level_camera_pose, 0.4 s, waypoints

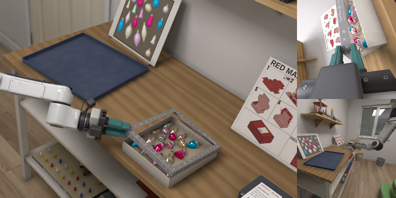R 8 999 1195, 99 15 -4, -15 99 0, 21. Base. Camera 1087, 5 59 81, 100 -9 0
R502750549599515496485599500021 B500500500

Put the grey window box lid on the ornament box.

R500752549599513497487599501017
